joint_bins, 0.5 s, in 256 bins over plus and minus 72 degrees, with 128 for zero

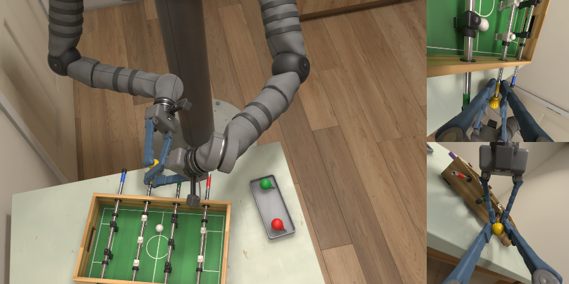R joints 26 20 -76 104 -31 -95 -125, 548 -33 62, 100 -6 0, -3 -47 88, 26. L joints 49 17 -44 74 -123 91 4, 595 -32 65, -5 -74 -67, -4 -67 74, 9. Camera 1111 200 1143, -50 -6 -86, -3 100 -5

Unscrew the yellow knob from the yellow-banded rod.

110 121 149 128 108 151 221 84 128 128 128 128 128 128 128 0
